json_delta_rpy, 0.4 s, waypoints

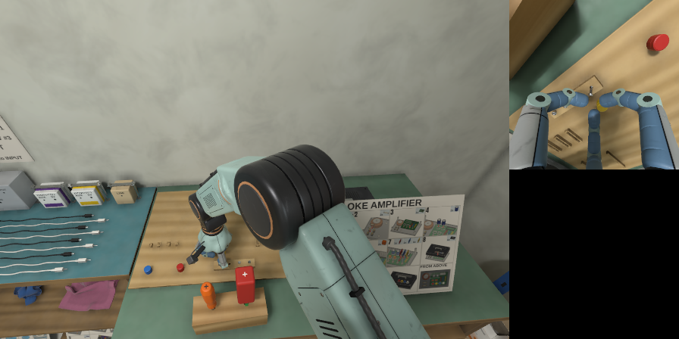R 459 315 54, -1 0 -100, 90 45 -1, 19, tips 0 -18 133, 15 9 132, -15 9 133. Base. Camera 55 209 762, 75 -1 -66, -2 -100 0

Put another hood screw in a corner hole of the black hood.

{"arm": {"position": {"x": -2.0, "y": -6.3, "z": -22.2}, "rotation": {"roll": 0.0, "pitch": 0.0, "yaw": -9.6}, "thumb": {"thumb_x": 0.0, "thumb_y": -0.2, "thumb_z": 0.0}, "index": {"index_x": 0.0, "index_y": 0.1, "index_z": -0.1}, "middle": {"middle_x": 0.3, "middle_y": -0.2, "middle_z": -0.1}}, "base": {"forward": -0.1, "left": 0.1, "turn_left": 0.0}}
